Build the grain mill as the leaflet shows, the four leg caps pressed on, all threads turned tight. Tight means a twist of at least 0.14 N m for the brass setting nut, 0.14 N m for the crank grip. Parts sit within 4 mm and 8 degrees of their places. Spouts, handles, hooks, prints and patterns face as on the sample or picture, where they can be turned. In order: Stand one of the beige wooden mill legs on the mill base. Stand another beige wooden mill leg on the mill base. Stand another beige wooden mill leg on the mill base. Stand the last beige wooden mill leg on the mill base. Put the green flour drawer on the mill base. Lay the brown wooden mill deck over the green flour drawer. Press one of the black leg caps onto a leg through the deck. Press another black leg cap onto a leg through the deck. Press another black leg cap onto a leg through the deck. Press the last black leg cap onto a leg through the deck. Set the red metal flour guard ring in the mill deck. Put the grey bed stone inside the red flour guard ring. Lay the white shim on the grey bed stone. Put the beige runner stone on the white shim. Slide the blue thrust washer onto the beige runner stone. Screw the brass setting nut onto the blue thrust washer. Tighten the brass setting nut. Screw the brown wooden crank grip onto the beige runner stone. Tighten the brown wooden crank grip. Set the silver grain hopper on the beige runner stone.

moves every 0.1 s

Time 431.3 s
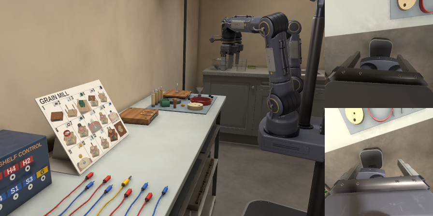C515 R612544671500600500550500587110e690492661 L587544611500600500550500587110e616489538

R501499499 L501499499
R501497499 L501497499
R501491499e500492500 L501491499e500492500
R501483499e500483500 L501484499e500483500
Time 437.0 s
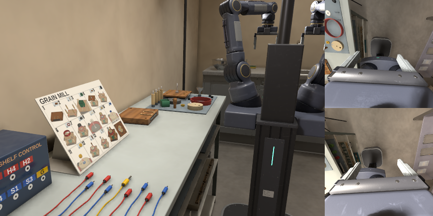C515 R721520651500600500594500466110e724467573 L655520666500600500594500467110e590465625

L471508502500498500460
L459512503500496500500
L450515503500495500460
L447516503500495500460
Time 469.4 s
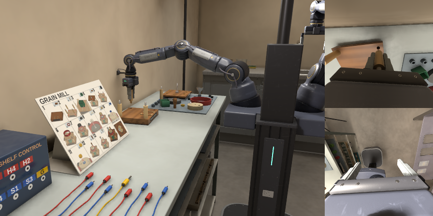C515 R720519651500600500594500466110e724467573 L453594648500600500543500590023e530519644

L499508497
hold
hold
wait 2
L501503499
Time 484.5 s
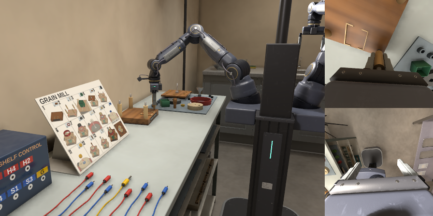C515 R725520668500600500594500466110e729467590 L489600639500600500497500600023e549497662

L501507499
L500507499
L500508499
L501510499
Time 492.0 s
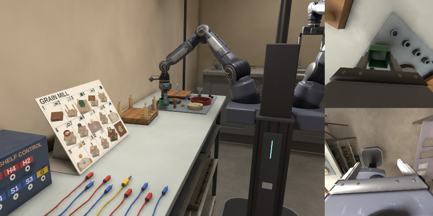C515 R725520668500600500594500466110e729467590 L503604672500600500479500598055e564496676

L507486451500508500500e497479477
L512487447500509500500e498477473
L514488447500510500500e499479473
L513490449500509500500
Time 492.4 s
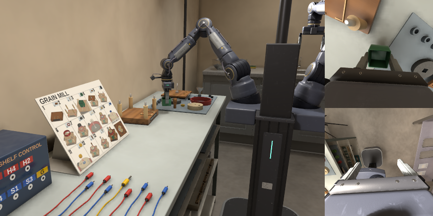C515 R725520668500600500594500466110e729467590 L508599651500600500492500600055e563487665

L509491448500509500500
L501491449499509500500
L491490451499509500500
L475488460500509499500
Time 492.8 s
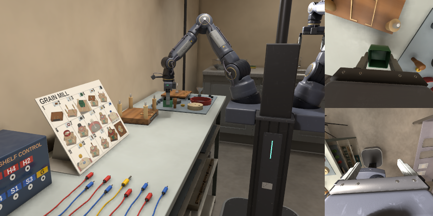C515 R725520668500600500594500466110e729467590 L508595629499600500505500600055e560483655

L462487470500509499500
L453492480500510500500
L452499489500509501500
L457506493500507501500
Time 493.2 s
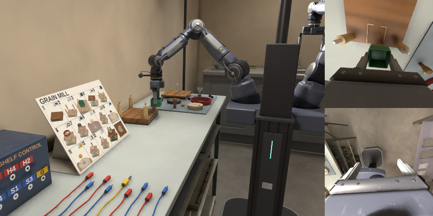C515 R725519668500600500594500466110e729467590 L490592620501600500519500598055e548492652

L467511496500506501500
L482514498
L493513499
L499507500
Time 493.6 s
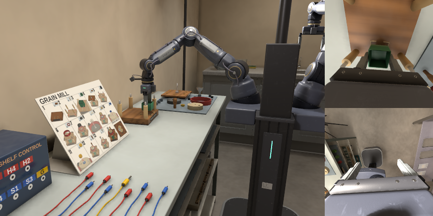C515 R725519668500600500594500466110e729467590 L480597619500600500524500597055e540501651

L501502499
hold
hold
hold
L501501499
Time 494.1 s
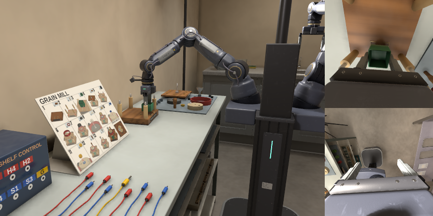C515 R725519668500600500594500466110e729467590 L480599619500600500524500597055e540501651

L501504499
L500506499
L500506499
L501505500
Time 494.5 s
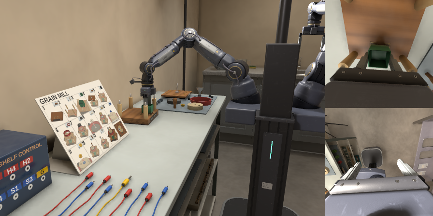C515 R725519668500600500594500466110e729467590 L480601619500600500524500597055e539503651

L501504500
L501505500
L501505499e498506503
hold
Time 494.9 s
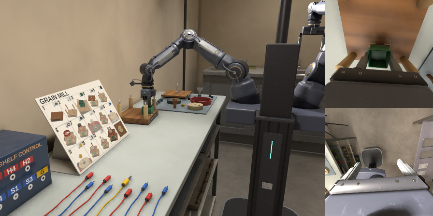C515 R725520668500600500594500466110e729467590 L480604619500600500524500597055e538504652

hold
hold
L501500499500500500513
hold
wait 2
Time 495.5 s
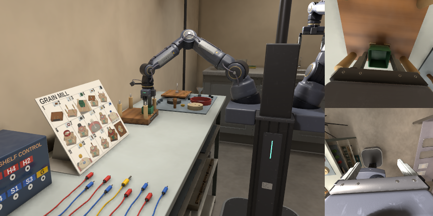C515 R725519668500600500594500466110e729467590 L480604619500600500524500597068e538505652

hold
hold
L500492499
L500485499
L501475500
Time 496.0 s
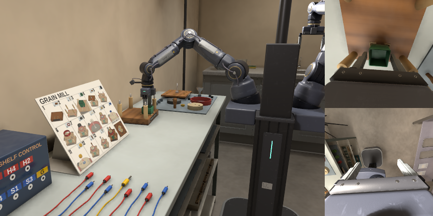C515 R725519668500600500594500466110e729467590 L480601619500600500524500597068e539503652

L501467501500500500470
L502459506
L503455513
L506459525
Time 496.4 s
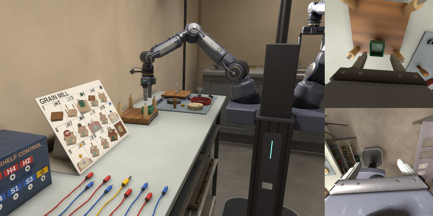C515 R725519668500600500594500466110e729467590 L480585622500600500524500597066e546495652

L507465537
L509480545500501500500
L510492549e518492515
L511505550e514499518
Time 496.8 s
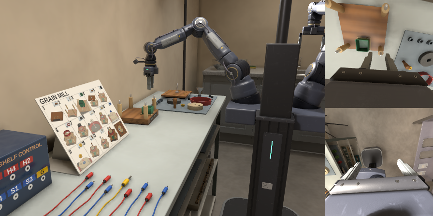C515 R725519668500600500594500466110e729467590 L484575640499600500525500597038e555488656

L511513549500501500500
L512513548
L514508550501501500500
L515503549501501500500
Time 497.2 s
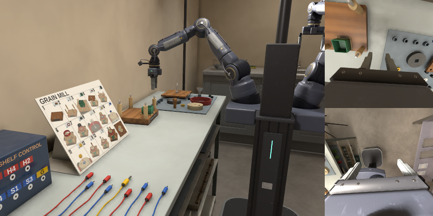C515 R725520668500600500594500466110e729467590 L489580662500600500526500597038e560489663

L515500549
L516500551500501500500
L517500549e512506518
L517499548501501500500e513507518
